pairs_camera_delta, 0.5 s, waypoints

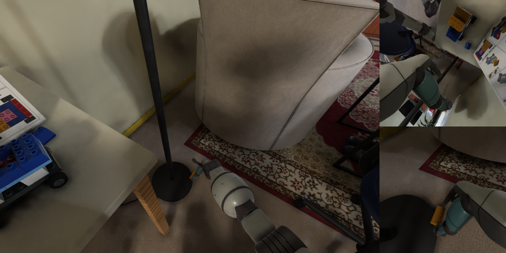R 44 295 1079, -47 65 60, 44 -42 80, 50, tips 22 10 153, 21 106 155, 8 54 93. L -307 -198 191, -6 -39 92, -66 -68 -33, 53, tips 22 -8 153, 21 -108 154, 9 -54 93. Base. Head -6 49. Camera 1057, 0 -66 -75

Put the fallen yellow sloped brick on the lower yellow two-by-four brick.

R: position x=-9 y=+13 z=+12 rotation rx=+0.1 ry=+0.1 rz=+0.0 grip=-1 thumb thumb_x=+0 thumb_y=-1 thumb_z=+0 index index_x=+0 index_y=+1 index_z=+0 middle middle_x=+0 middle_y=+0 middle_z=+1 | L: position x=+0 y=+0 z=+0 grip=+1 thumb thumb_x=+0 thumb_y=+0 thumb_z=+0 index index_x=+0 index_y=-1 index_z=+0 middle middle_x=+0 middle_y=+0 middle_z=+0 | base forward=+0 left=+0 turn_left=+0.0
